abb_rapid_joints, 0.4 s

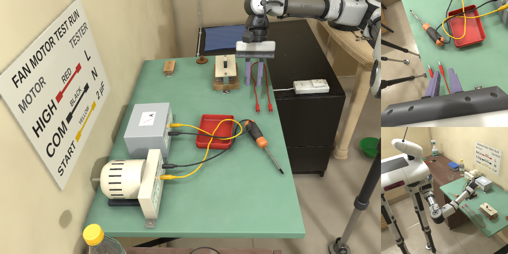R joints 105 86 -78 120 -64 92 -66, 541 -203 953, 5 43 -90, 100 -9 1, 22. Torso joints 612. Base. Camera 573 607 1485, 17 -74 -65, -99 -13 -11
MoveAbsJ [104.6,85.9,-77.8,120.1,-63.7,92.4,-66.4], vmax, fine, tool0;
g_MoveTo 21.7;
Set_torso [612.4];
Set_base [0.0,0.0,0.0];

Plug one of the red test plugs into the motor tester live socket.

MoveAbsJ [105.3,82.6,-82.5,120.0,-67.7,93.7,-74.0], vmax, fine, tool0;
Set_base [0.1,0.0,0.0];
